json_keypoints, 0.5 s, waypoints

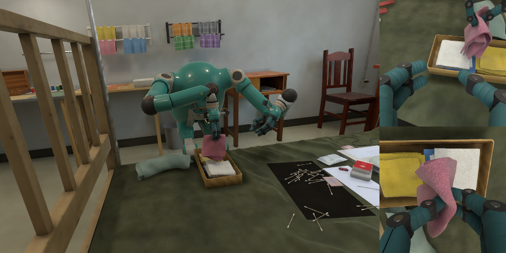R 498 -48 195, 11 0 -99, 99 -5 11, 2, tips 0 -4 144, 12 14 146, -12 15 146. L 577 133 232, 10 -79 -61, -99 -6 -8, 42, tips 0 30 146, 12 -29 147, -12 -29 147. Base. Camera 1448 -365 597, -93 19 -32, 22 97 -6
{"right": {"points": [484.2, -47.5, 314.5, 486.7, -47.4, 194.1, 508.3, -48.4, 196.5], "thumb": [0.0, -4.4, 144.3], "index": [11.5, 14.0, 146.2], "middle": [-11.5, 14.9, 145.9]}, "left": {"points": [564.9, 227.8, 304.5, 546.1, 131.3, 229.2, 607.5, 135.2, 234.1], "thumb": [0.0, 29.7, 145.6], "index": [11.5, -29.3, 146.5], "middle": [-11.5, -29.0, 146.6]}, "base": [0.0, 0.0, 0.000]}

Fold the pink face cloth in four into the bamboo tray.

{"right": {"points": [438.0, -45.0, 297.6, 446.6, -44.7, 177.4, 466.8, -45.7, 180.6], "thumb": [0.0, 4.0, 140.1], "index": [11.5, 7.0, 144.0], "middle": [-11.5, 8.1, 143.4]}, "left": {"points": [564.8, 227.9, 304.7, 546.1, 131.3, 229.4, 607.3, 135.3, 234.2], "thumb": [0.0, 29.8, 145.6], "index": [11.5, -29.1, 146.4], "middle": [-11.5, -29.0, 146.5]}}
